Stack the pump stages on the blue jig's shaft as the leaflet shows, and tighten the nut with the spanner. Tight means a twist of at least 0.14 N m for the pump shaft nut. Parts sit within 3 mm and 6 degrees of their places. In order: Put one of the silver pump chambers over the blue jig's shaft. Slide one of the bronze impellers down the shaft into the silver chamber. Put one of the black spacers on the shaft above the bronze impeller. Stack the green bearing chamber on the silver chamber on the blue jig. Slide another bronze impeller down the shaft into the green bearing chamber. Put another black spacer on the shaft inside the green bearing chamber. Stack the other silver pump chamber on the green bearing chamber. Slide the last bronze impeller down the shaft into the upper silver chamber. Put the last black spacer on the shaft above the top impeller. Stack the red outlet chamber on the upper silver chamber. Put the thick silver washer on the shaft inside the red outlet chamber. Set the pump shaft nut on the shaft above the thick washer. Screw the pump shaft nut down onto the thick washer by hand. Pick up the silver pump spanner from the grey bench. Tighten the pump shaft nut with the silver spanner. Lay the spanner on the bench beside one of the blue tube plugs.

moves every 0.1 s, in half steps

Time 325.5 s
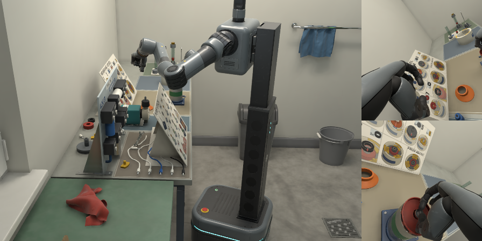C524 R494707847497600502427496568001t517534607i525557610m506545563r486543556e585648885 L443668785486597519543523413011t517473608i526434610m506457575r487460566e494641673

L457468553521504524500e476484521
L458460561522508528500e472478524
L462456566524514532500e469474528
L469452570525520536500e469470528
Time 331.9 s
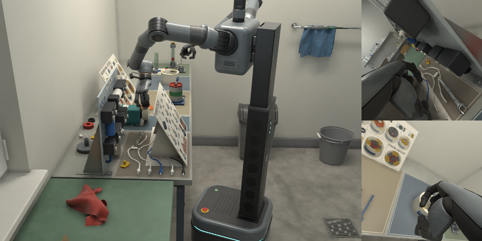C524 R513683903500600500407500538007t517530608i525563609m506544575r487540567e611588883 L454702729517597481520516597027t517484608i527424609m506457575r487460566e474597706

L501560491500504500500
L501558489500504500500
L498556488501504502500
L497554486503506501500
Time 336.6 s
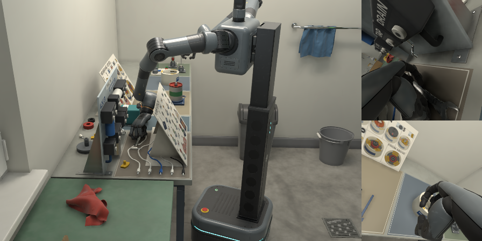C524 R513684903500600500407500538007t517530608i525563609m506544575r487540567e611588883 L450740713510598482557509582015t517477608i526434609m506457575r487460566e474618702

Lt500497500i499505500
Lt500496500i499505500
Lt501496500i500500499
Lt501496500i500499500
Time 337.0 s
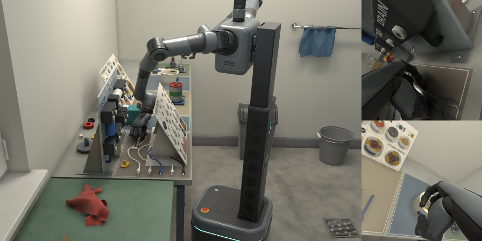C524 R513684903500600500407500538007t517530608i525563609m506544575r487540567e611588883 L450740713510598482557509582011t516474608i525437609m506457575r487460566e474618702

Lt501496500
Lt501496500
hold
Lt501496499
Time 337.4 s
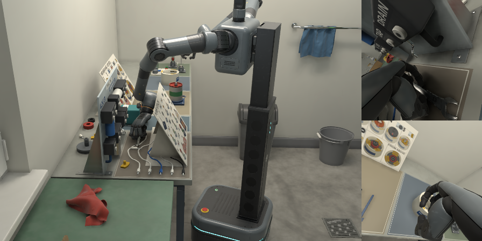C524 R513684904500600500407500538007t517530608i525563609m506544575r487540567e611588883 L450740713510598482557509582008t517471608i526435610m506457575r487460566e474618702

hold
hold
hold
hold
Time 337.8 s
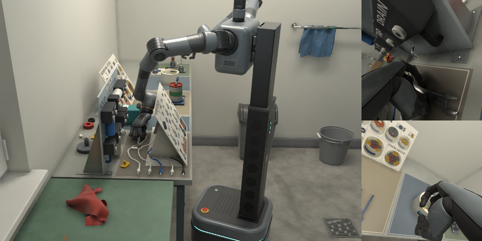C524 R513684903500600500407500538007t517530608i525563609m506544575r487540567e611588883 L450740713510598482557509582006t517469607i526435610m506457575r487460566e474618702

Lt500502500i500502499
Lt501499499i500505498m500500499r500500499
Lt501495497i499508496m500500497r500500497
Lt501493497i499509496
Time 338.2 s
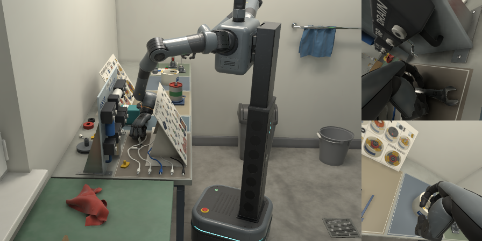C524 R513684903500600500407500538007t517530608i525563609m506544575r487540567e611588883 L450740713510598482557509582002t518467606i525440607m506456573r487460565e474618702

Lt501495498i500505498m500500497r500500497
Lt500498500i500501501m500500497r500500497
Lt500498500m500500497
Lt500497499i500501501m500500497r500500497
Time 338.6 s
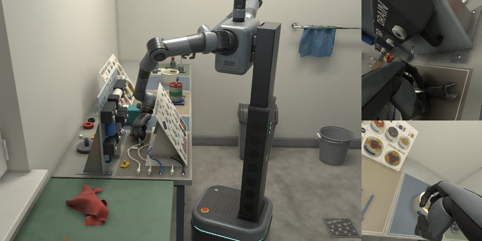C524 R513684903500600500407500538007t517530608i525563609m506544575r487540567e611588883 L450740713510598482557509582000t518466607i525443606m506456569r487460561e474618702

Lt501496499i500502501m500500497r500500497
Lm500500497
Lt501495498i500503500m500500497r500499498
L500498500t501494498i500503500m500500497r500499498
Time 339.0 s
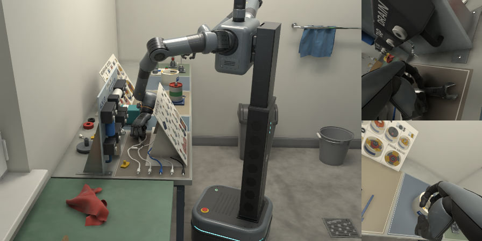C524 R513684903500600500407500538007t517530608i525563609m506544575r487540567e611588883 L450740713510598482557509582000t518466608i525444607m506456566r487459558e474618702

L500492500m500499498
L499486503500498500500t500495498i500502500m500499498r500499499
L498484507m500499499
L497486510500496500500i500501500r500499500
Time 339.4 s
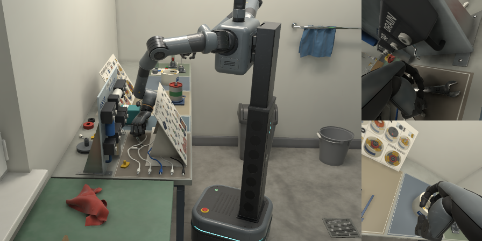C524 R513684903500600500407500538007t517530608i525563609m506544575r487540567e611588883 L449737714510598482556510583000t518461606i525447607m506455564r487458557e474616702

L498488511500494500500t500498500i500502500
L499488511t500500502i500500502m500501511r500502510
L500494506499498498500t500498502i500502502
L501498502t500501501i500499501
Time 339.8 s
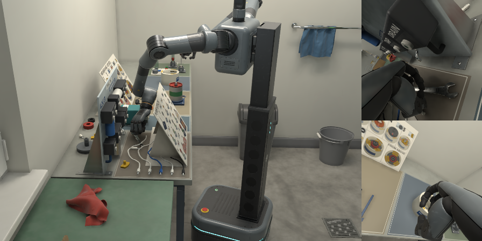C524 R513684903500600500407500538007t517530608i525563609m506544575r487540567e611588883 L449735715512598482553509584000t518460608i524447609m506457573r487460565e473615702

Lt501496498i500503498m500500502r500500501
L500500500m500500499
Lt500504500i501496500m500500499r500500499
Lt499514501i501486501m500500501r500500501
Lt500519501i502482501
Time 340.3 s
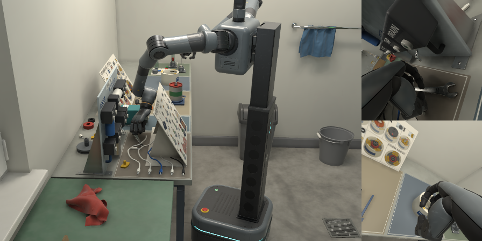C524 R513684903500600500407500538007t517530608i525563609m506544575r487540567e611588883 L449735715512598482553509584000t518463607i525443608m506456573r487460566e473615702

Li501485501
Lt500509500
hold
hold
L499500498501498502500
